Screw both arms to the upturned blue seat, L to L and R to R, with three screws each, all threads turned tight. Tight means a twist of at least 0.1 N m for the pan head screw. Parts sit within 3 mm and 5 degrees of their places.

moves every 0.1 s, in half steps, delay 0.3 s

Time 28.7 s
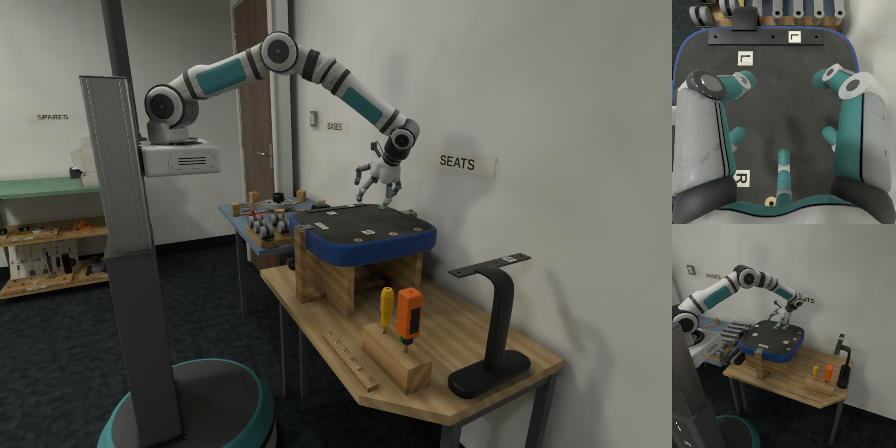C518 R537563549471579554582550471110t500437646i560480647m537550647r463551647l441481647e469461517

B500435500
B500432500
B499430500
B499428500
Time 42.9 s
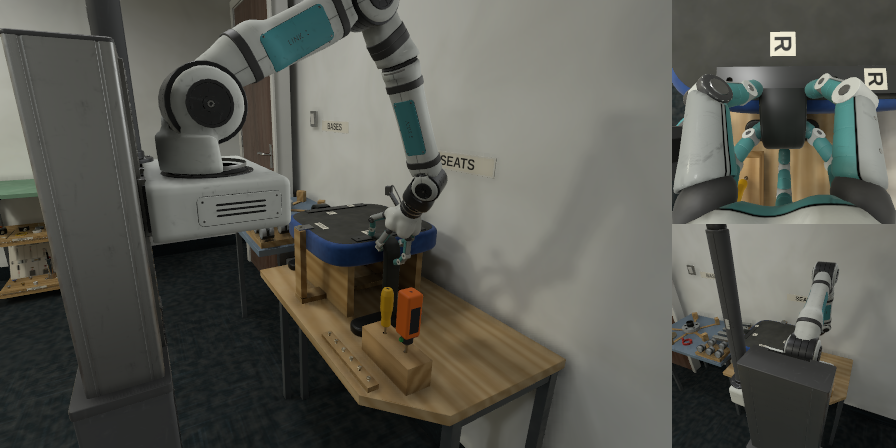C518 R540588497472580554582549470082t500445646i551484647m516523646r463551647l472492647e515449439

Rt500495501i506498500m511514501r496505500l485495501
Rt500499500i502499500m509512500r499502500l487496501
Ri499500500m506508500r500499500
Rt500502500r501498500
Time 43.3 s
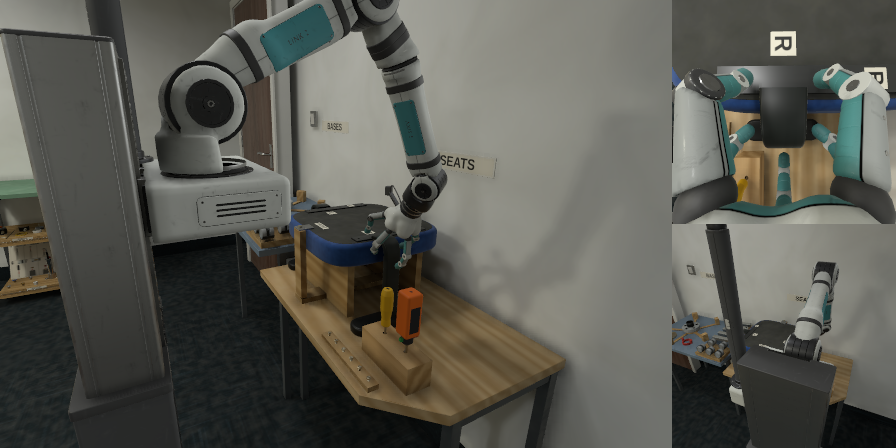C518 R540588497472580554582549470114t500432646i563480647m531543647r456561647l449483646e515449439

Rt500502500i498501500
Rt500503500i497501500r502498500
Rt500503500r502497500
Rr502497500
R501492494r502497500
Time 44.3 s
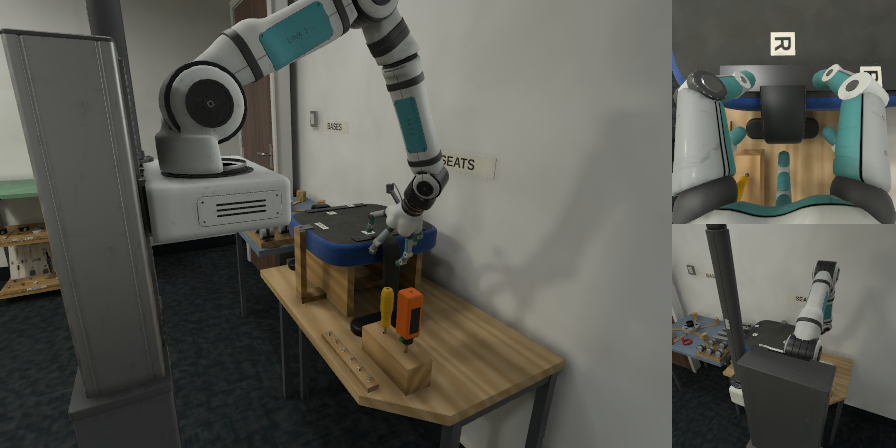C518 R541586495472580554582549470114t500437647i560481647m537550647r459556647l441481647e515447438

R506450429488470482500r502497500
R500464426482458476500
R492474426479450471500
R490478426478448469500
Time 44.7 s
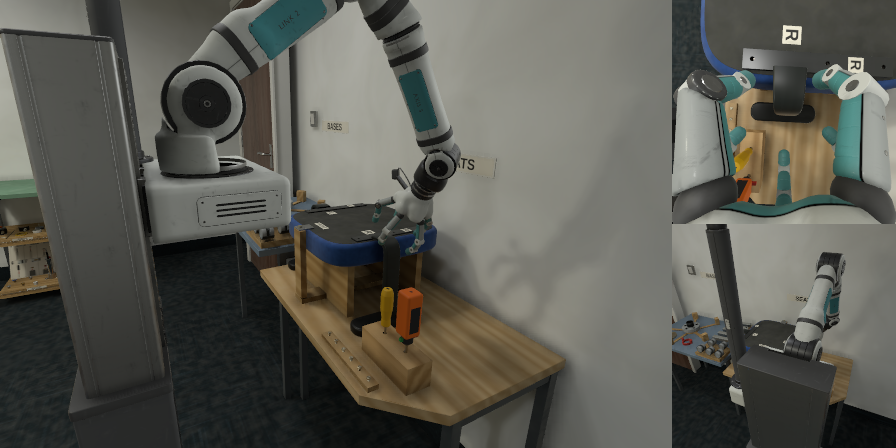C518 R545573482473584546589541478111t500437647i560481647m537550647r462552647l441481647e509435428

R487480425478448469500
R489480424478448469500
R490480426478450469500
R489482428478450469500
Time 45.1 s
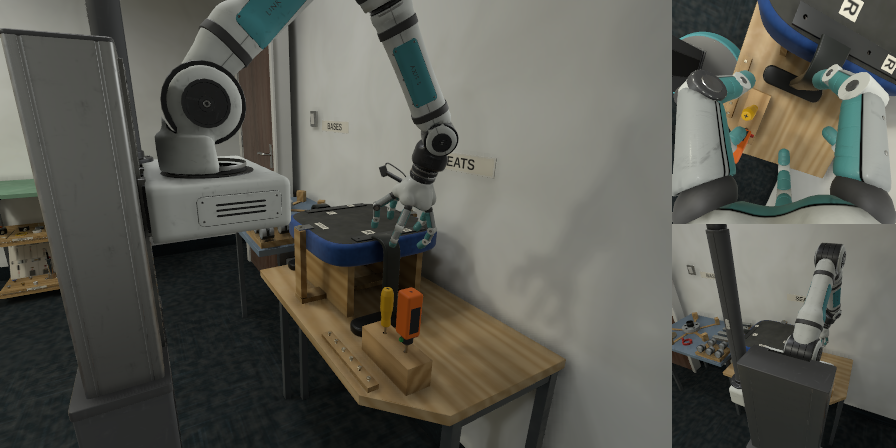C518 R543568467478594526598522504110t500437647i560481647m537550647r463551647l441481647e503429426

R491486442481458474500
R493490459486470483500
R495494474491484489500
R497496488
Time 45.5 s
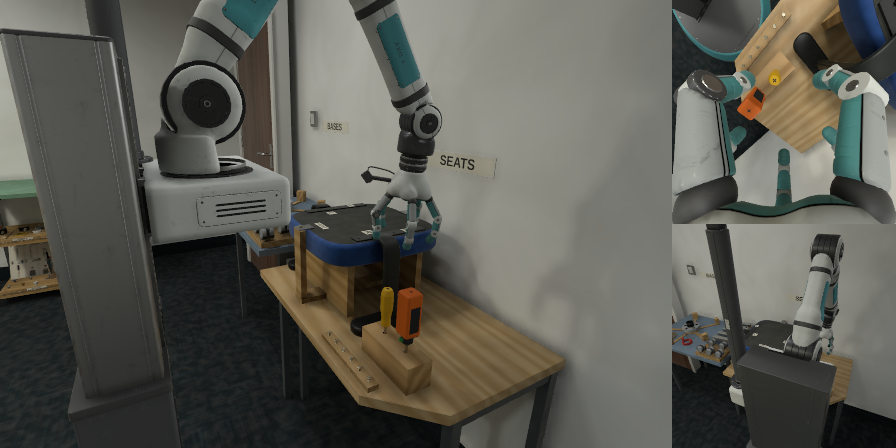C518 R541565450496600504592502540110t500437647i560481647m537550647r463551647l441481647e491419421

R498498497499498498500
hold
hold
hold
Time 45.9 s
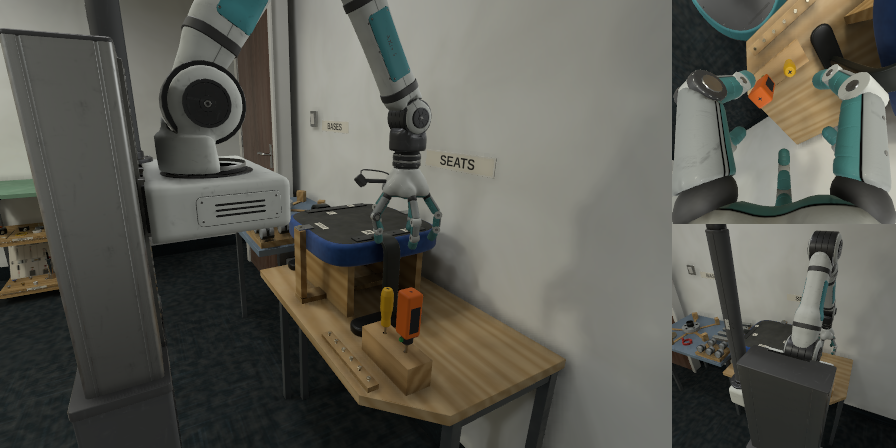C518 R541564447500600500589500546110t500437647i560481647m537550647r463551647l441481647e488418421

hold
B500504500
B499510500
B499518500
B498525500
B498532500
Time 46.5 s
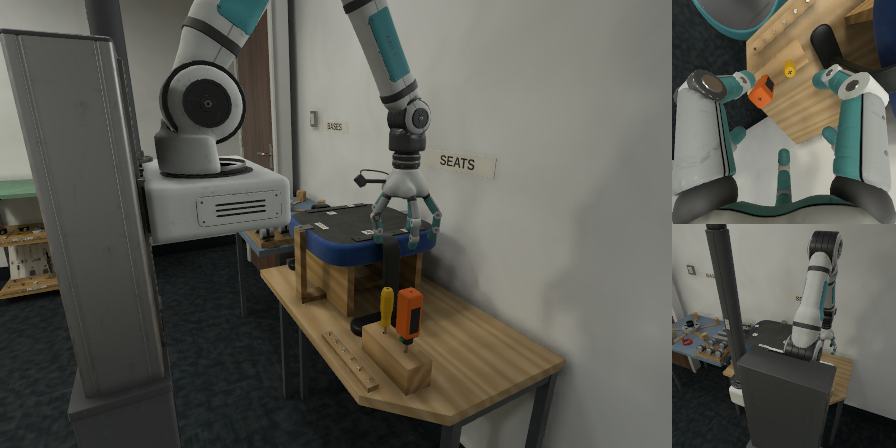C518 R541564448500600500588500547110t500437647i560481647m537550647r463551647l441481647e487418422

B497537500
B497543501
B496548501
B496553500
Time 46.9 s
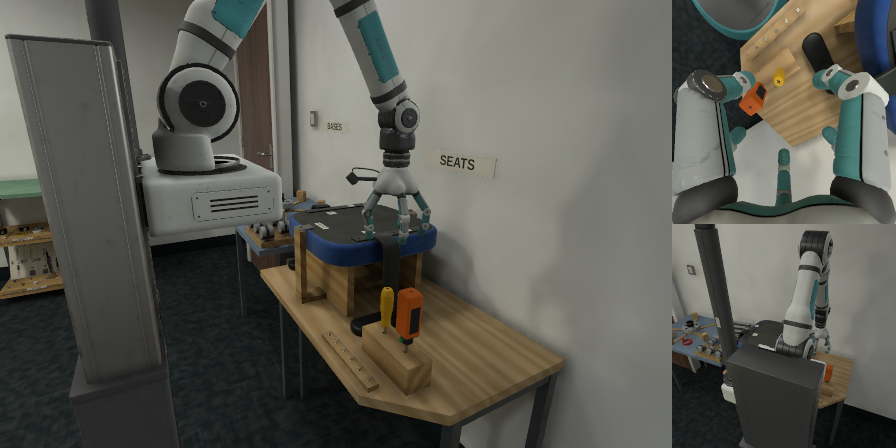C518 R534564458500600500588500547110t500437647i560481647m537550647r463551647l441481647e481418433

B496557500
B496561500
B496563501
B496564501
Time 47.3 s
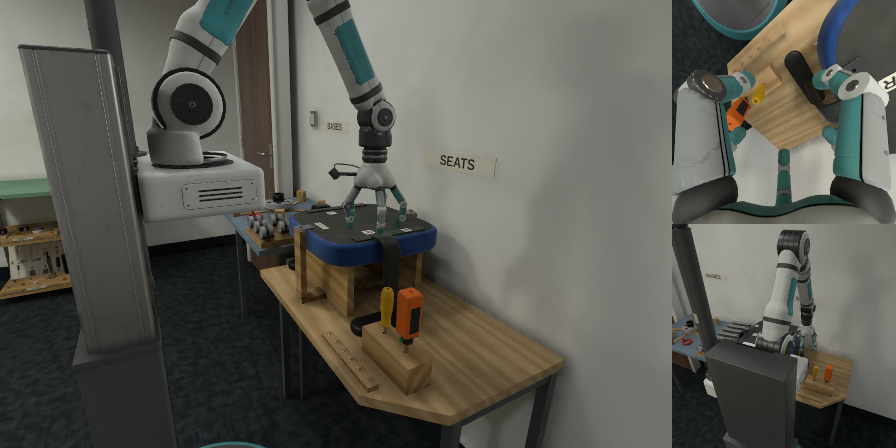C518 R523564476500600500588500547110t500437647i560481647m537550647r463551647l441481647e469418452

R499498498 B496565501
B495565500
B495564500
B495561500
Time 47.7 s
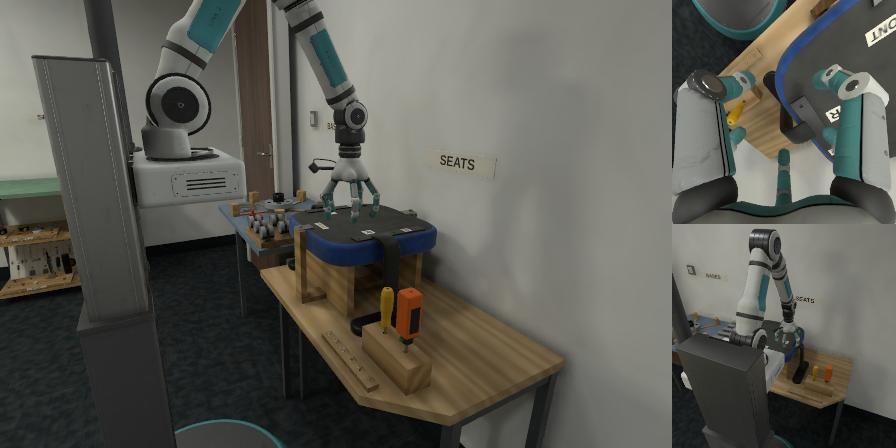C518 R509564500500600500588500547110t500437647i560481647m537550647r463551647l441481647e454418476

B496559501
B496556501
B497552500
B497547500
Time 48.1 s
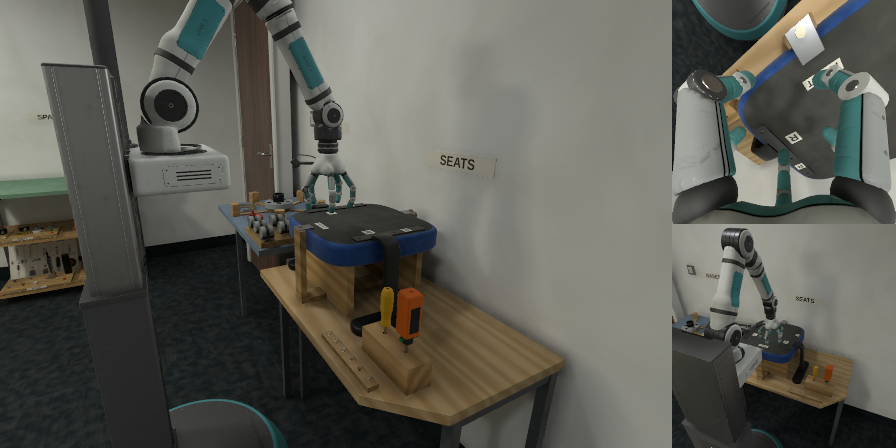C518 R494564523500600500588500547110t500437647i560481647m537550647r463551647l441481647e440418498

B497542500
B497536500
B498529500
B498522501
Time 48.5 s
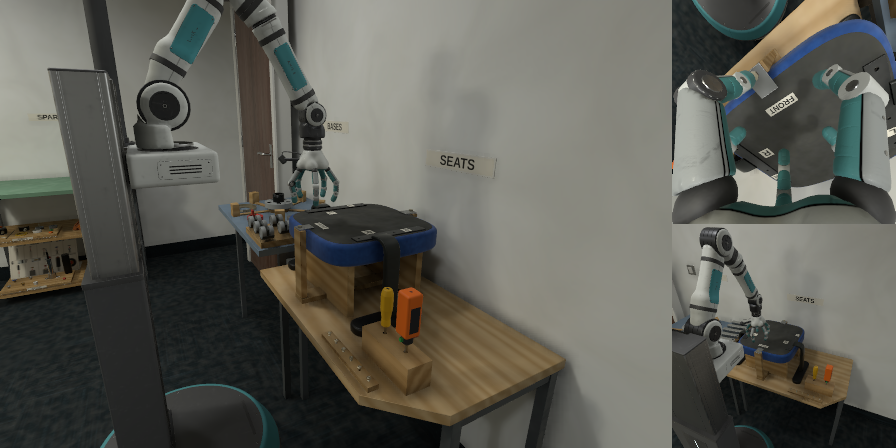C518 R484564540500600500588500547110t500437647i560481647m537550647r463551647l441481647e432418512

B499515501
B500508500
hold
hold
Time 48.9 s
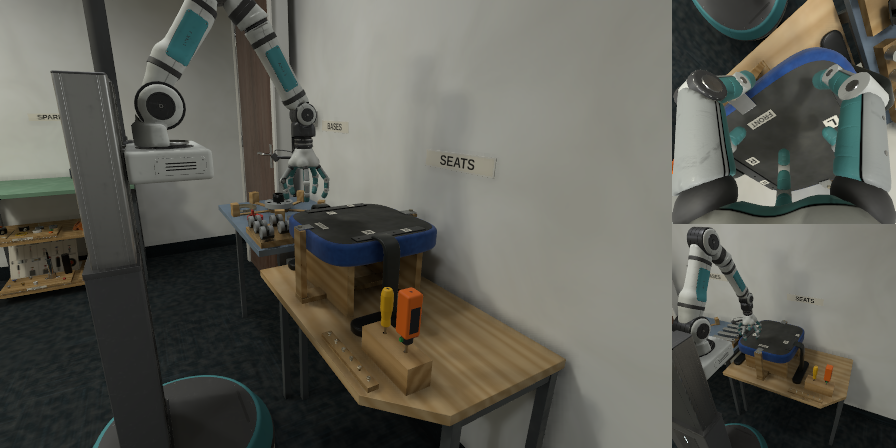C518 R476564552500600500588500547110t500437647i560481647m537550647r463551647l441481647e424418525

hold
hold
hold
Rt500499500i503499500m501502500r500501500l497499500
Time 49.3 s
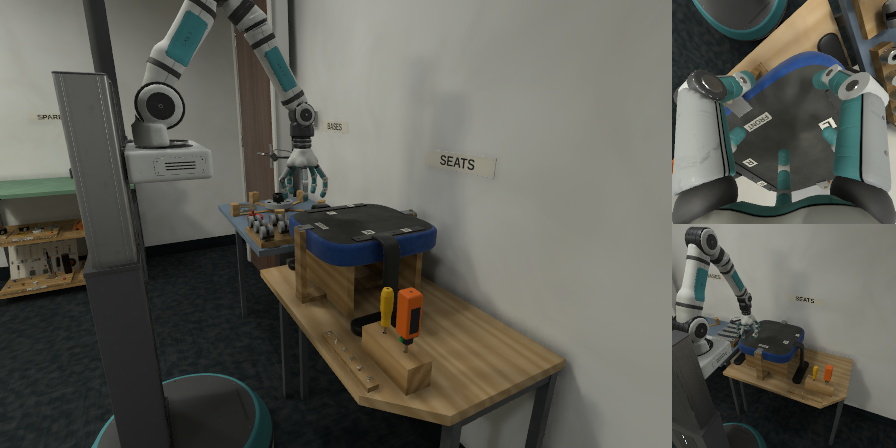C518 R476564552500600500588500547110t500437647i560481647m537550647r463551647l441481647e424418525

Rt500492502i517495500m505507502r496506502l488496500
Rt500483502i532490496m510515501r490514501l467489496
Rt500480501i539487489m511515501r487517500l456485486
Rt500484499i532489486m511515498r489515498l462488483
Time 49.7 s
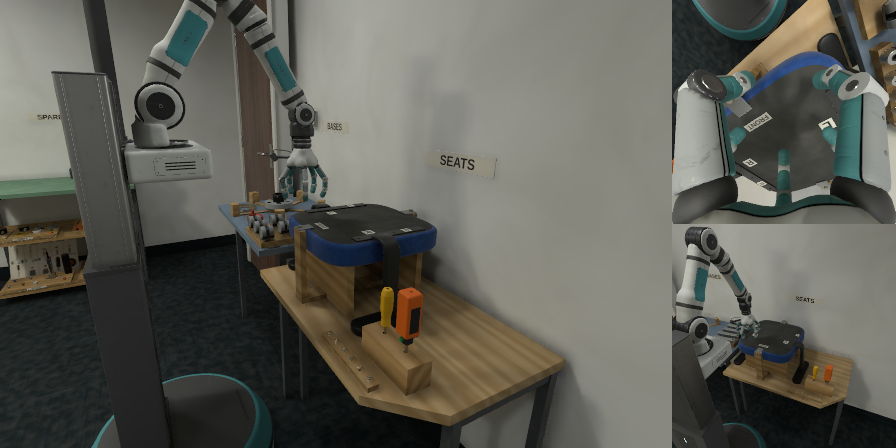C518 R476564553500600500588500547112t500436647i561480647m537551647r463552647l439480647e424418525

Rt500489498i521493487
Rt500494498i512496491l490497493
Rt500498499
Ri503499497
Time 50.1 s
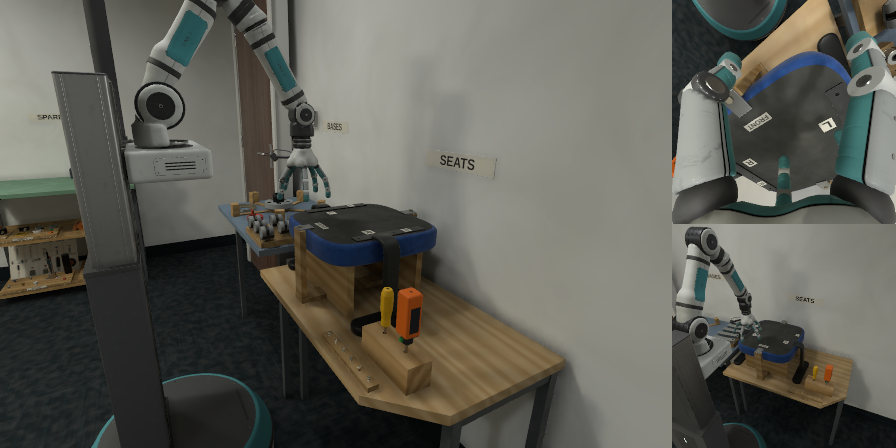C518 R476564552500600500588500547154t500415648i600467639m549568648r450569648l397467637e424418525

R502500489t500506500m498497500r502497500
R507500474t500510500m496494500r504494500
R513502454t500512500m494492500r506492500
R518502433t500510500m494492500r506492500l498499498
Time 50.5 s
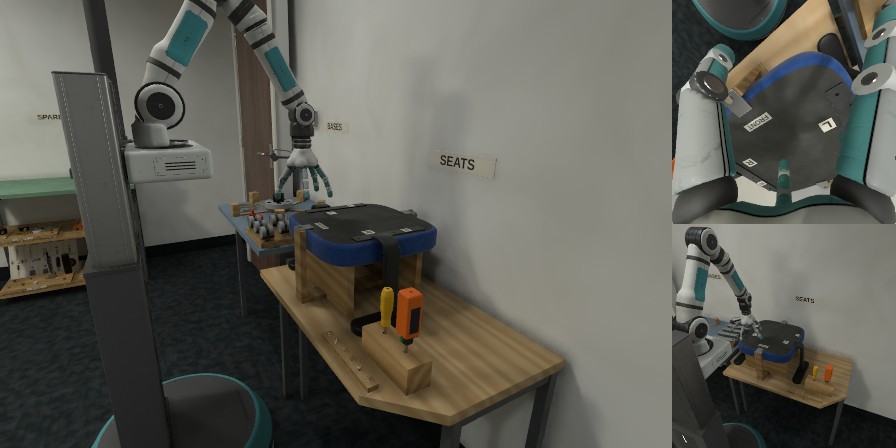C518 R476564552500600500588500547158t500410646i612463630m553573646r447573647l388464630e424418525

R523504418t500507500m494491500r506492500
R527504413t500504500m494491500r506492500
R527504413t500504500m493491500r506491500
R526504416t500505500m493491500r507491500
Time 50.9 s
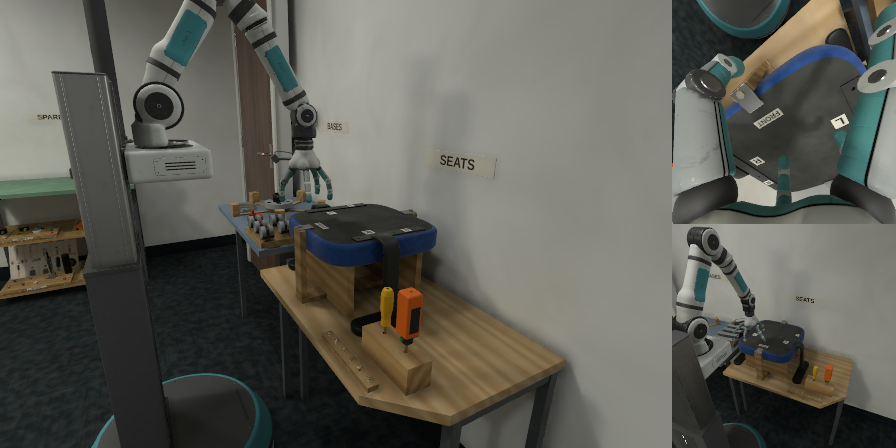C518 R479565544500600500588500547140t500424647i613463629m546564647r454564647l389464631e425418522

R525504414t500507500m493491500r507491500
R525504414t500508500m493491500r507491500
R525504414t500508500m493491500r506491500
R524504415t500508500m493491500r506491500
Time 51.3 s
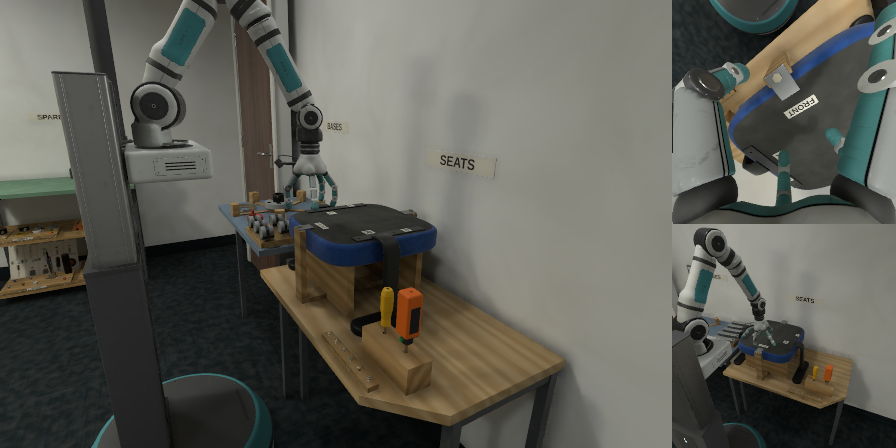C518 R484566526500600501588500547119t500430647i613463629m538553647r461554647l387463629e429419514

R524504415t500508500m493491500r507490500
R526504416t500508500m493490496r507490496
R526506416t500509500m493490491r507490492
R525504414t500510500m494491488r507491489
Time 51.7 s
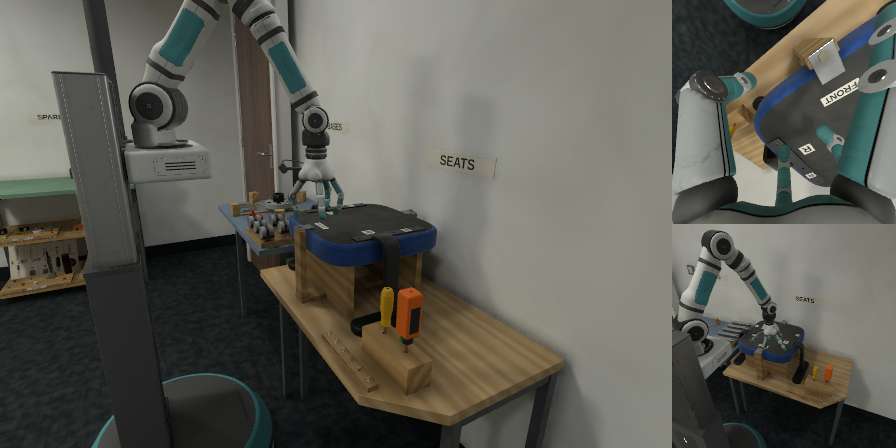C518 R491567505500600501588500547091t500441647i613463629m529541647r470541647l387463629e433421504

R524504415t500510497m494492490r506492490
R525504417t500511493m495492494r506492493
R525506417t500511490m494491498r506492497
R525504417t500510489m494491499r506492499
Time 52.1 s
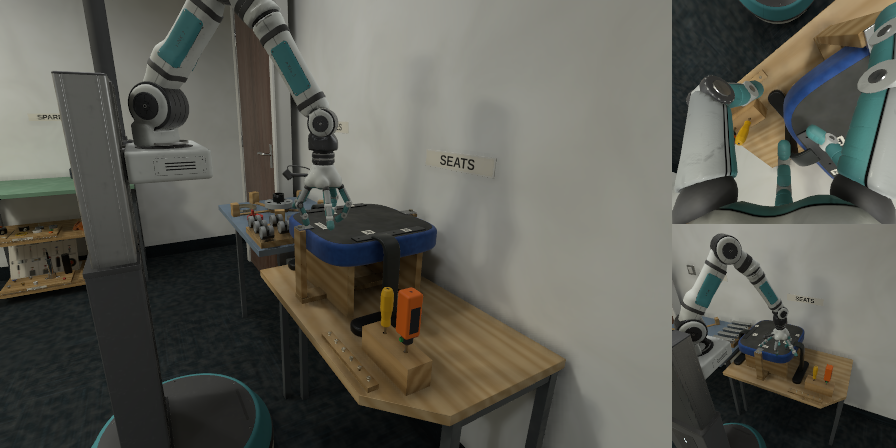C518 R496568487500600501588500547062t500453647i613463629m520528636r479528637l387463629e437424496

R524504415t500510493r506491500
R524504415t500509497m497496500r503495500
R525508417t500508499m497497500r503496500
R524512420t500506499
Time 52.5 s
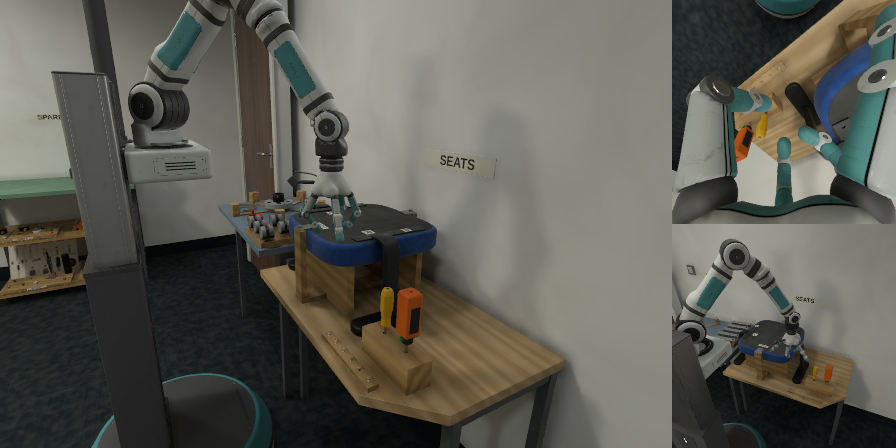C518 R501570471500600501588500547040t500466636i613463629m514519633r485520633l387463629e440428489

R520522432t500505500
R513532454t500506500
R505538475t500503500
R501538490t500502498i498501502m499498499r501498498l501500501
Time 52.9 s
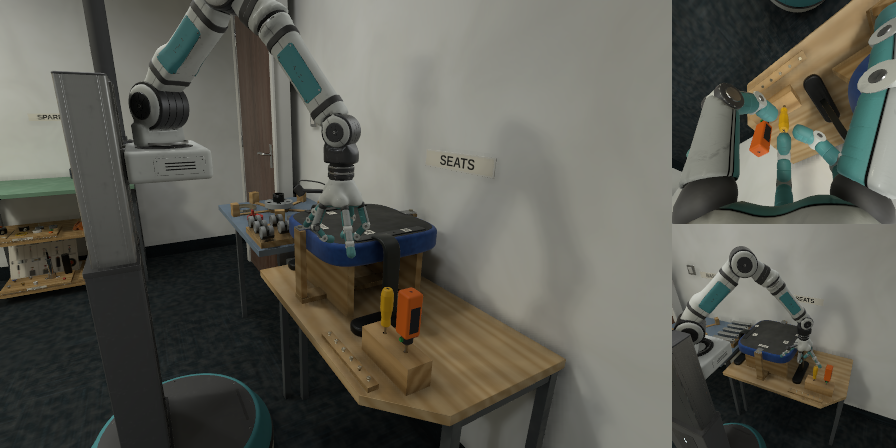C518 R507572451500600501588500547023t500477633i613463629m510515633r490514633l387463629e445436478

R497528499t500502500i500500501m500499500r500500499l501500500
hold
Rr499501501l499500499
R498496501500502500500m500501500l498499498
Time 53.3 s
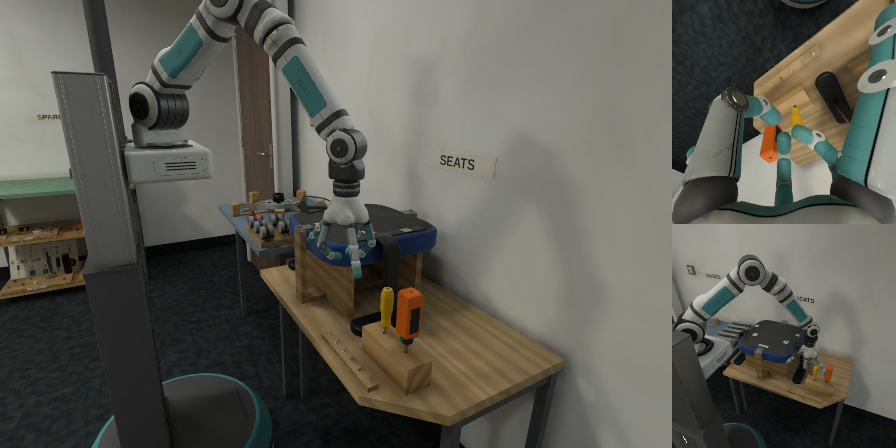C518 R509581446500600500588500547019t500481632i612464630m510514632r490513632l387463629e449441475

R498498501i502499498l498499498
Ri502499498l496499496
R499504498
R501514494
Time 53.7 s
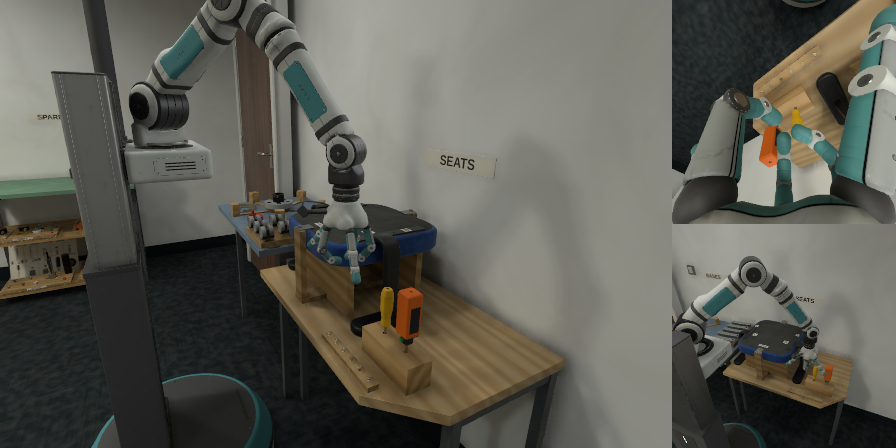C518 R509581446500600500589500546018t500483633i611464631m510514632r490514633l390464632e449442475

R505534485501500497500
R510558475501500494500
R512584464501500494500
R517600456503500493500
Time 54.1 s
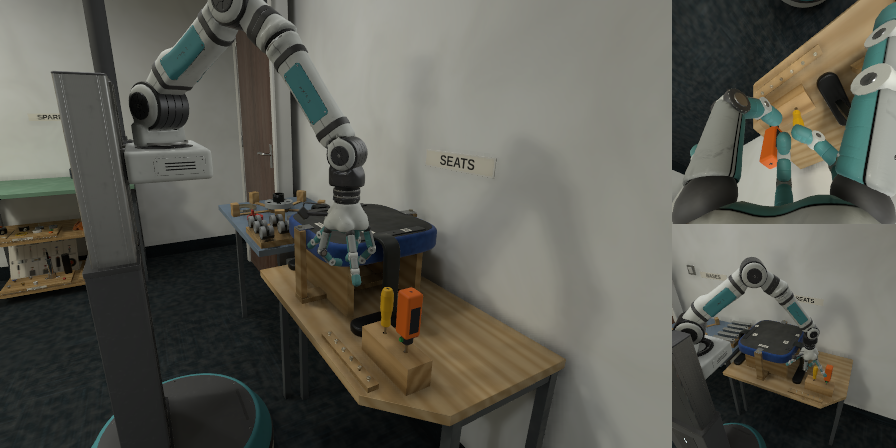C518 R509584445500600500589500546019t500483633i613463629m510514632r490514633l390464632e451445474

R518608455503500493500
R518608455503500493500
R515600464503500493500
R509586477501500494500
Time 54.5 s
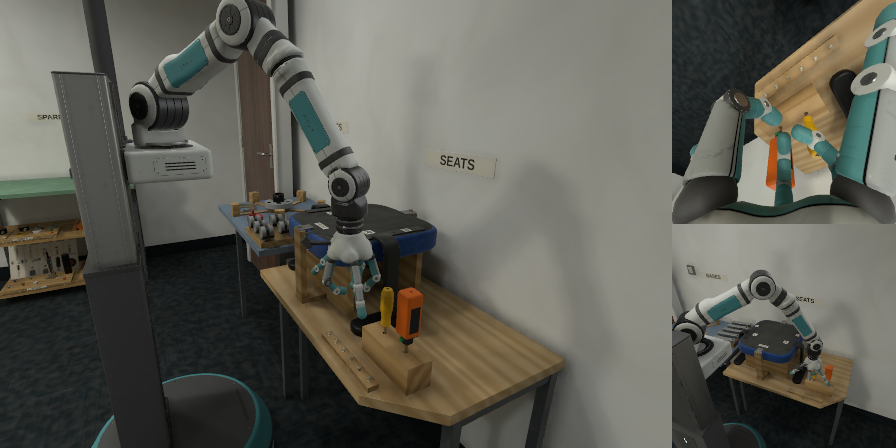C518 R513603437504600503588495546019t500483633i613463629m510514632r490514633l390464632e457462465

R506574487
R504568495
R502568499
R501566502
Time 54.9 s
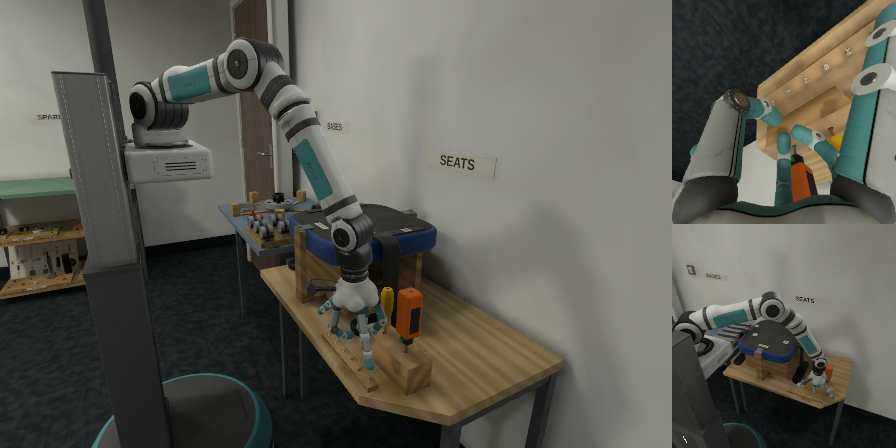C518 R516624430507600504588492546019t500483633i613463629m510514632r490514633l390464632e460481460

R503554505
R510536508
R515518509
R517506511
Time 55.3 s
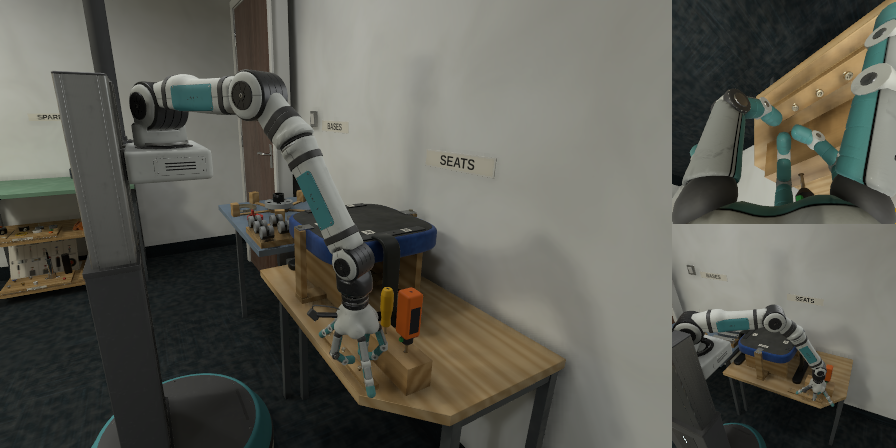C518 R517637430507600504588492546019t500483633i613463629m510514632r490514633l390464632e461492459

R517502511
R514502510
R510502508
R506500506r500501500
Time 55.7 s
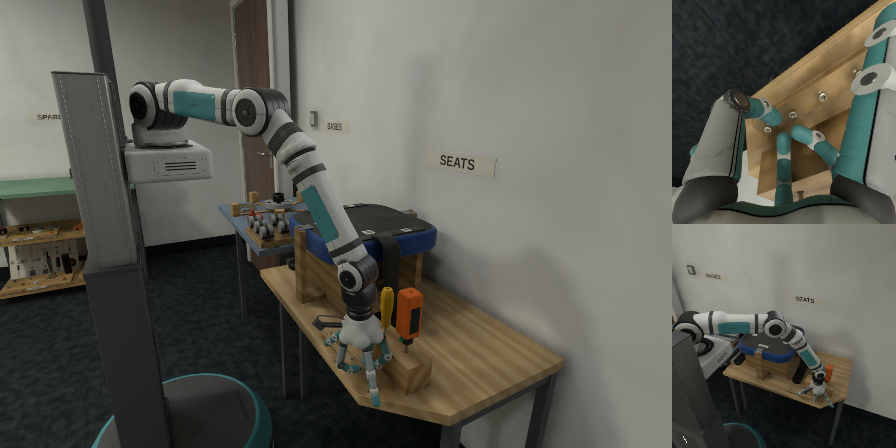C518 R520643432507600504588492546019t500483633i613463629m510514632r490514633l390464632e462499461

hold
R502500503m501501500r500502500
hold
R498494501m501501501
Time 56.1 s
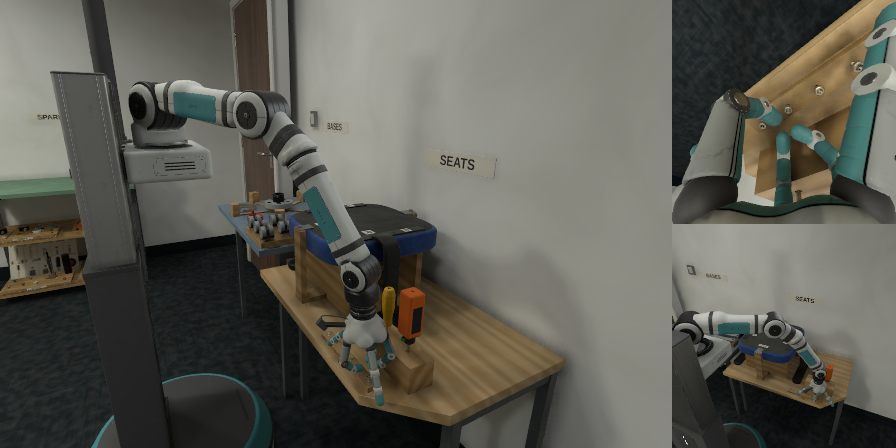C518 R522643433508600504588490546018t500483633i613463629m510514632r490513632l390464632e462500461

R493484500
R487474499r500502501
R479468501r500500501
R473474517498500501500m499500500r500499500
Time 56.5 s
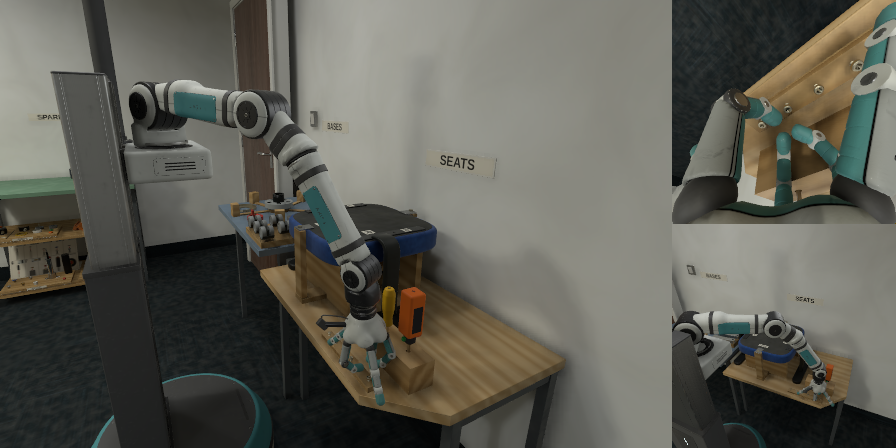C518 R522642433508600504588491546019t500483633i613463629m511514633r490514632l390464632e462500462

R467484541497500502500
R461494564498500504500
R456496579498500504500
R453496586496500505500
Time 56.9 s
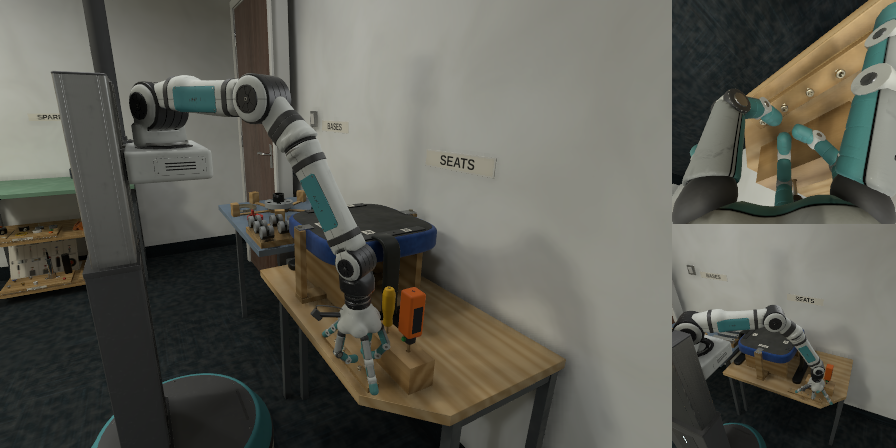C518 R518637435507600503588492546019t500483633i613463629m510514633r490514633l390464632e462492462

R453496588496500505500
R453496586496500505500
R454496580496500505500
R462498566
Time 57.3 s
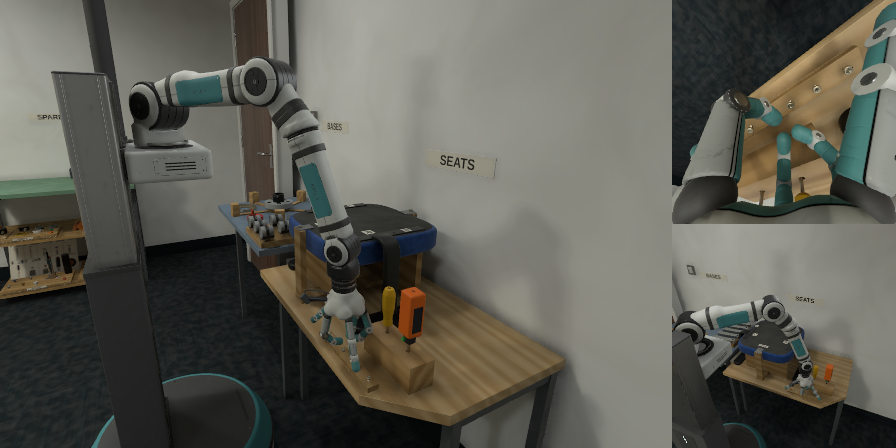C518 R509637452504600501588496546019t500483633i613463629m510514633r490514633l390464632e465483469

R473498546498500501500
R485498524
R494498509
hold
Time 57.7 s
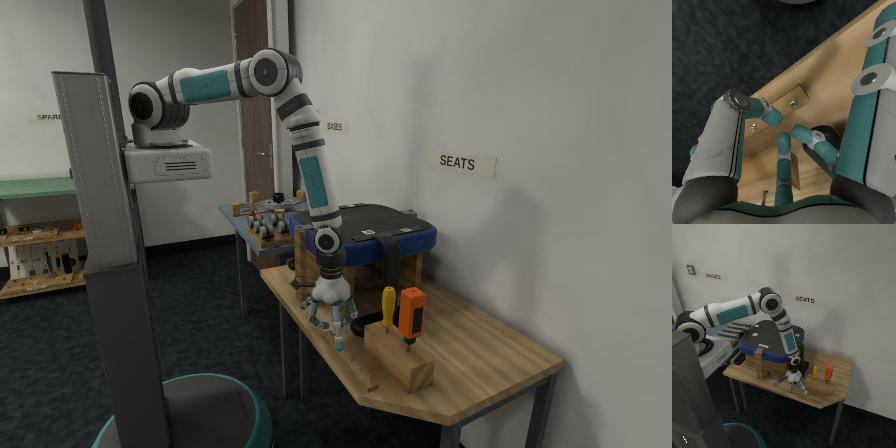C518 R501637467502600498589499546019t500483633i613463629m510514633r490514633l390464632e468478478

hold
hold
hold
R498498501
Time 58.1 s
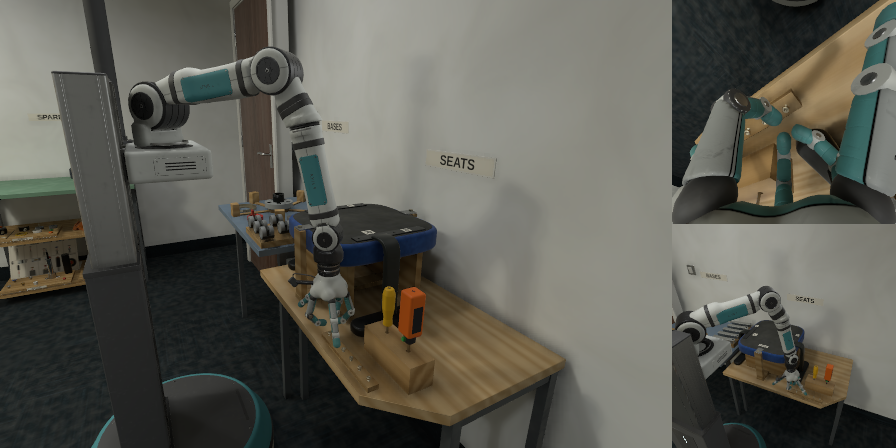C518 R500636469502600498589500546019t500483633i613463629m510514633r490514633l390464632e468477480

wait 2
R498506501
R498516501
R498530501
R498536501
R498532501
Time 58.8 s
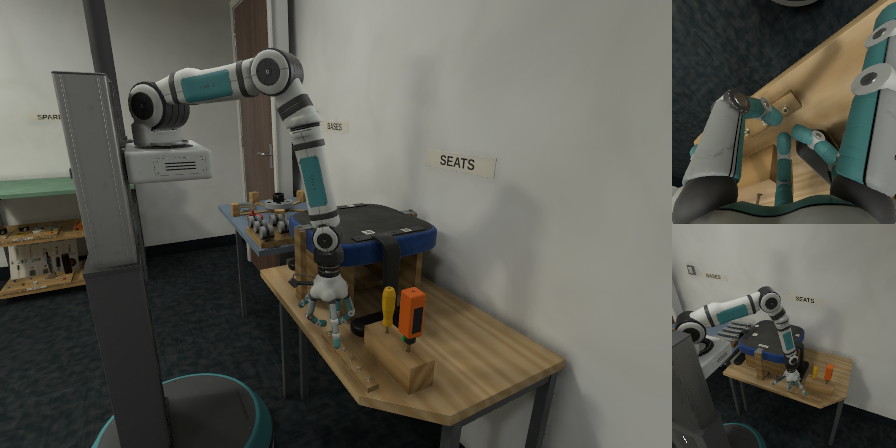C518 R500638470502600498589500546019t500483633i613463629m510514633r490514633l390464632e469479480

R497522499
R497514499500500500500
R497512499
R500506500
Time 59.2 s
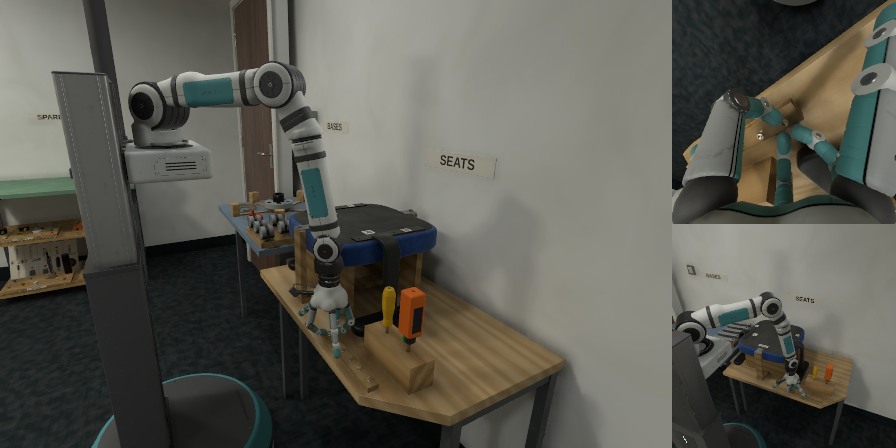C518 R500645470502600498589500546019t500483633i613463629m510514633r490514633l390464632e470484480

hold
hold
Rt500501500m499499500r501499500l497499497
Rt500505500m497496500r503496500
hold
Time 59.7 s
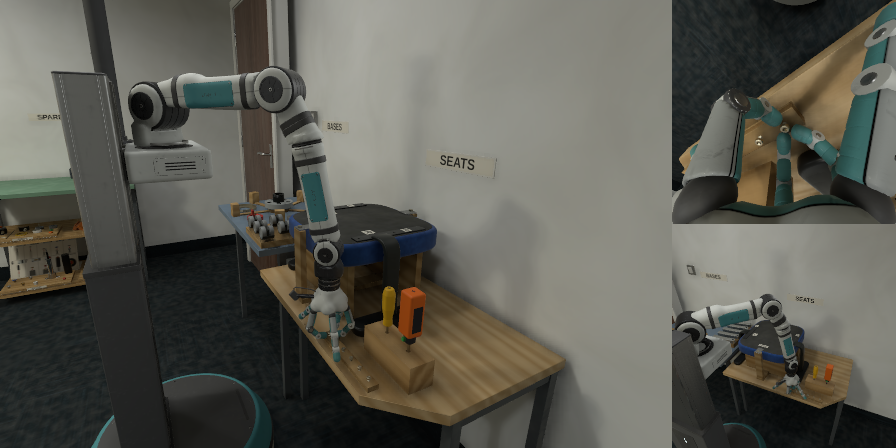C518 R500647470501600498589500547018t500483632i613463629m510514632r490514633l390464632e470487480

Rt500504500m498496500r503496500
Rm499499500r503496500
Rt500499500m501501500r503496500
Rt500501500m500499500r500500499l498499498
Rt500503499i499501501m498498499r500500499l499500499
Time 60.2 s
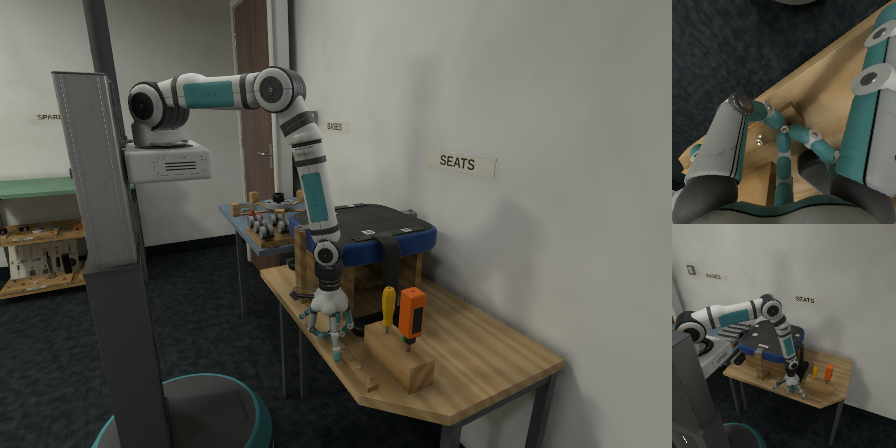C518 R500647470502600498589500546009t500488632i613463629m507510632r493510632l389464631e470487480

Rt500505497i496502504m497496498r501498498l502501502
Rt500505496i493502506m497496497r503497497l505502504
Rt500504497l507502505
Rt500504497i494502505m497496497r503497497l506502505
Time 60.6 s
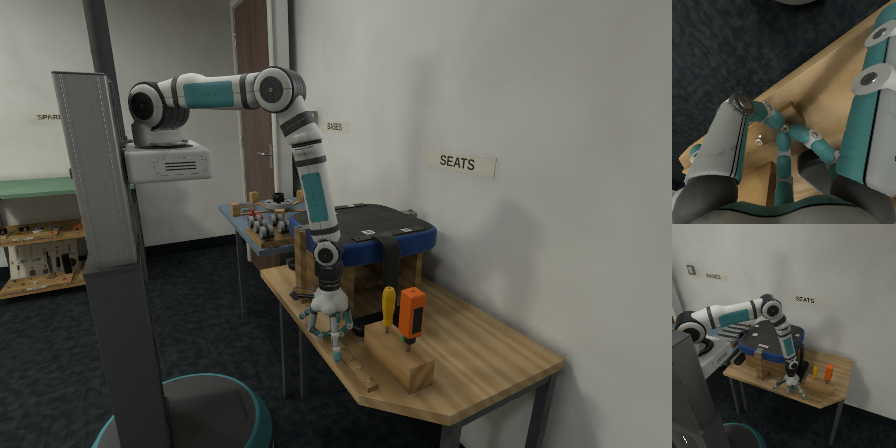C518 R500647470502600498589500546008t500488632i613463629m508510632r493509632l389464631e470487480

Ri494502505l506502504
Ri494502505l506502504
hold
Rl506502503
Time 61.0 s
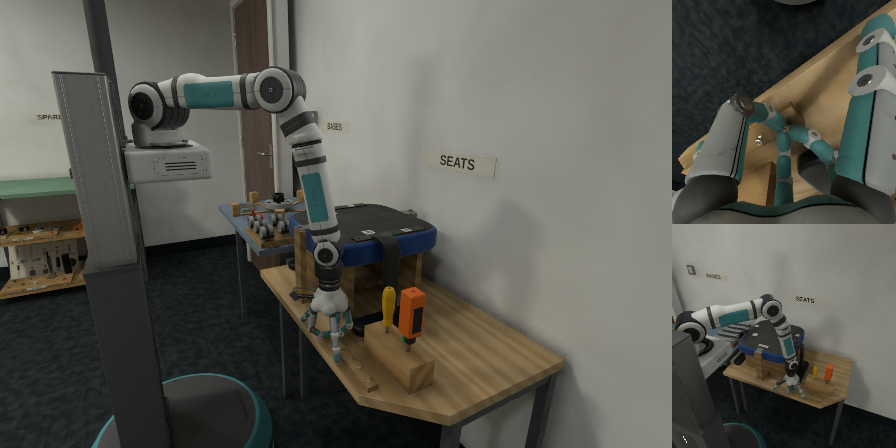C518 R500647470501600498589500546006t500489631i605466636m507510632r494508632l397467637e470487480

R498494501
R498490501m498495497r502498498l506502503
R500484500l506502503
R499480498
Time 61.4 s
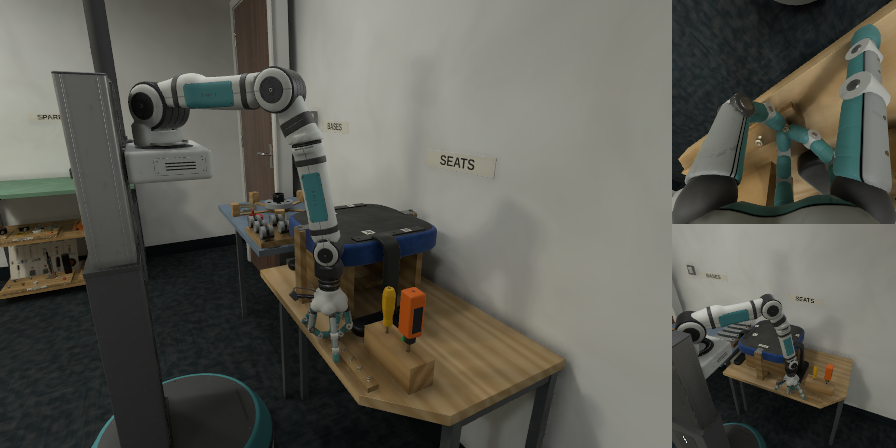C518 R500647470501600498589500546006t500489631i600467640m507510632r494508631l404469642e470487480

R499472498
R497464499
R493442497
R486418497
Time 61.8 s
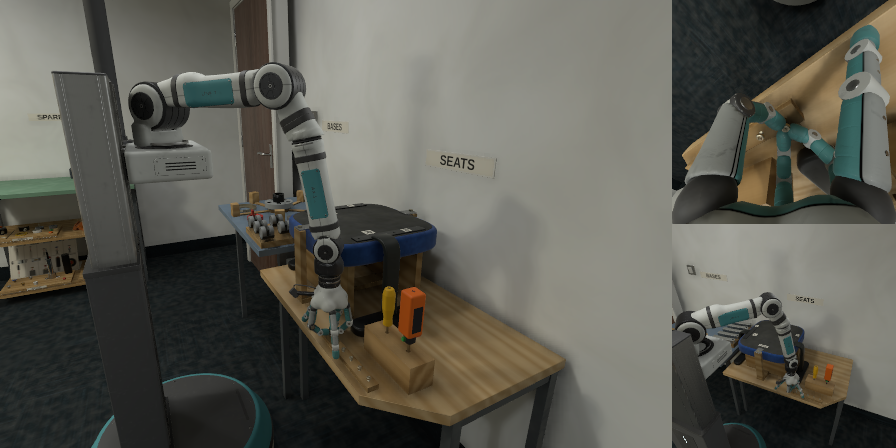C518 R500644470501600498589500546006t500489631i600467640m507510632r494508631l410471645e470484480

R485392495497500499500
R485374495
R491366497
R494366499
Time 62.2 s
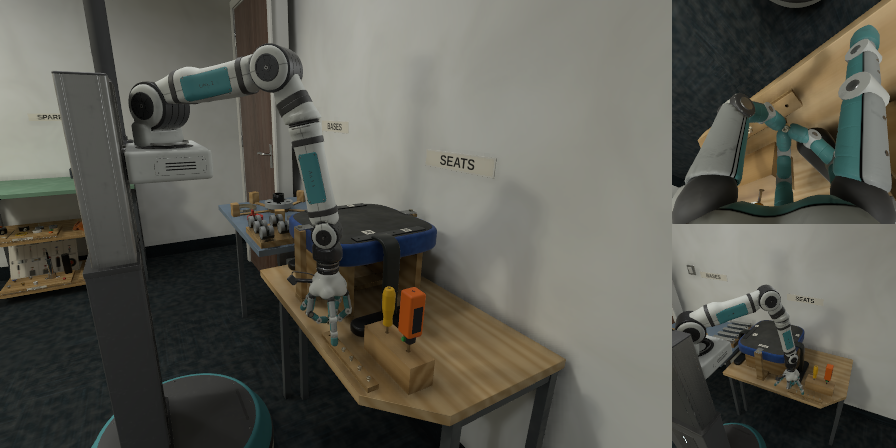C518 R498630469502600498589500546006t500489631i600467640m507510632r494508631l411471645e466467480

R497366502
R497368507
R495386522
R492408543
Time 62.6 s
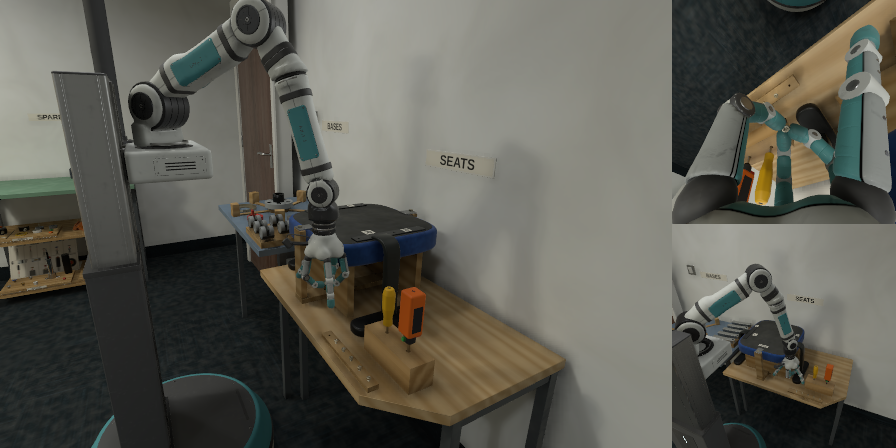C518 R497601468502600496589500547006t500489631i600467640m507510632r494508631l411471645e454443484

R488434570
R484456592
R479480614
R478494627
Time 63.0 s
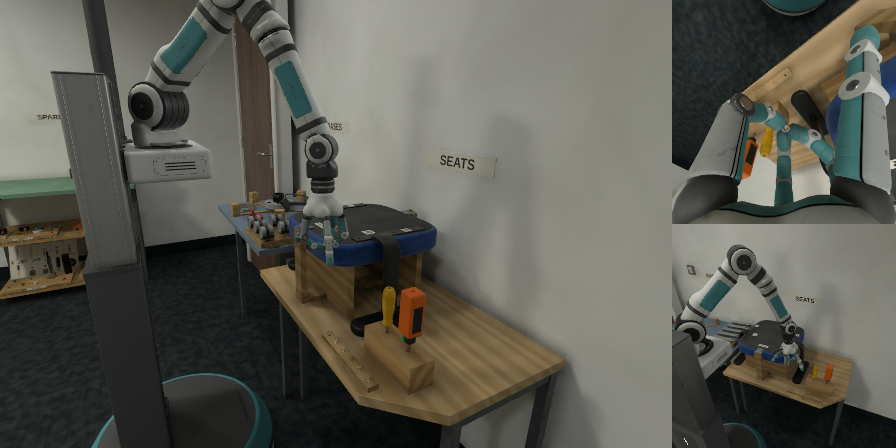C518 R496581473502600496589500546006t500489631i600467640m507510632r494508631l411471645e444431490

R475502631
R477502632
R477502632m497494496r502499499
R478500631
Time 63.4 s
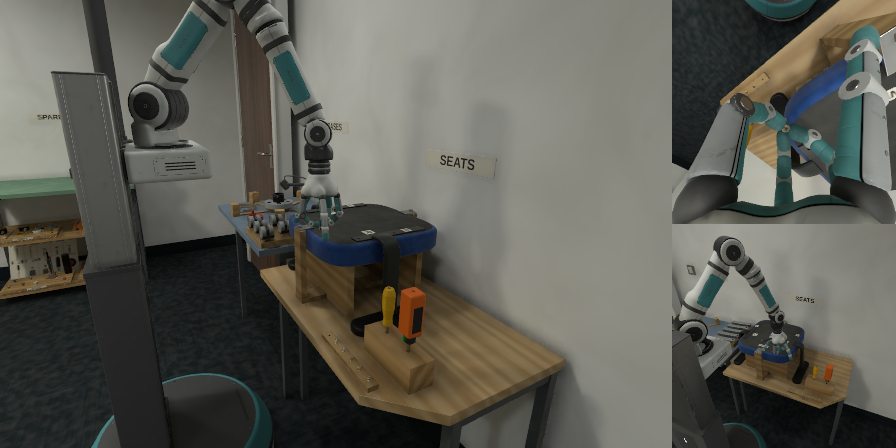C518 R492575496502600496589500547006t500489631i600467640m507510632r494508631l411471645e439425502

R477502630
R478502631
R478502631
R478500631
